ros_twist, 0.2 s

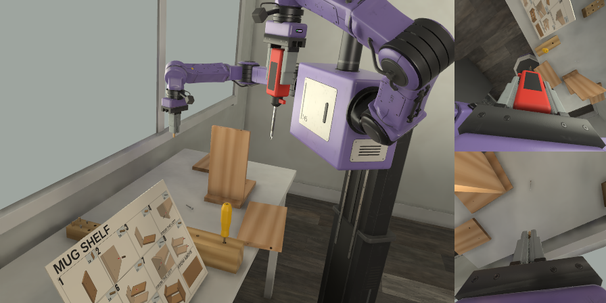R 498 -382 1040, 0 1 -100, 77 64 1, 6. L 318 148 1332, 1 -1 -100, 27 -96 1, 46. Base. Camera 655 978 1458, -25 -91 -34, -97 24 7

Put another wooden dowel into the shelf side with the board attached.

right_twist: {linear: {x: 0.000, y: 0.000, z: 0.000}, angular: {x: 0.00, y: 0.00, z: 0.00}}
right_gripper: {position: 0.000}
left_twist: {linear: {x: 0.000, y: 0.000, z: 0.000}, angular: {x: 0.00, y: 0.00, z: 0.00}}
left_gripper: {position: 0.036}
cmd_vel: {linear: {x: -0.206, y: 0.010}, angular: {z: -0.51}}
